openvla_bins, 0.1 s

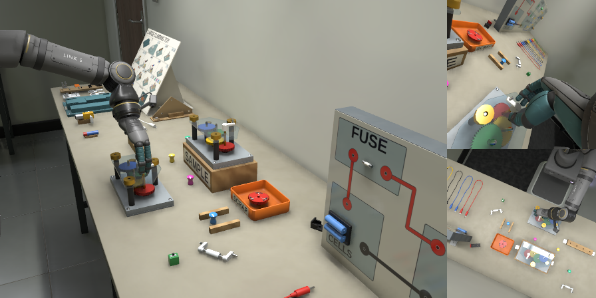R -189 40 989, 1 92 40, 42 35 -83, 26, tips 12 19 104, 18 58 106, 3 57 105. Base. Camera 1321, -1 -92 -40

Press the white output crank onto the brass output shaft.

128 127 127 128 128 128 85 128 128 128 128 128 128 128 128 128 128 128 128
